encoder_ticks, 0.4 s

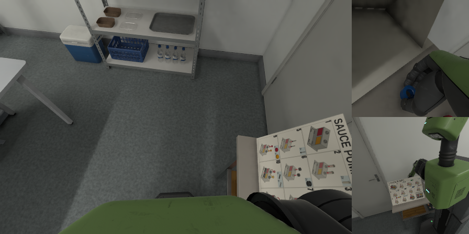R joints -55 61 58 37 56, 112 -594 14, 0 0 -100, 99 11 0, 21, tips 16 30 124, 24 65 125, 7 67 125, -10 40 63. Torso joints 797. Base. Camera 117 -3 755, 50 -2 -87, -4 -100 0
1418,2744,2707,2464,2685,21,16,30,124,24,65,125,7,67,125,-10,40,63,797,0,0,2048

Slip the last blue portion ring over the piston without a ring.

1418,2744,2708,2463,2685,9,15,31,124,23,65,125,7,66,125,-10,41,59,797,0,0,2048
